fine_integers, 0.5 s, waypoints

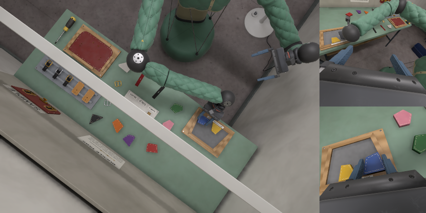R 865 86 45, 60 -38 -71, -54 -84 0, 52. L 589 264 294, 26 -80 -54, -93 -35 7, 110. Base. Camera 908 -179 1259, -8 0 -100, -12 99 1
86524,8601,4526,26129,-7594,10801,5166,58856,26386,29442,19430,-12828,10003,11000,0,0,0

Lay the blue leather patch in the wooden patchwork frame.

86296,8517,2987,26134,-7593,10804,4575,58863,26387,29441,19440,-12841,10001,11000,4,2,-2
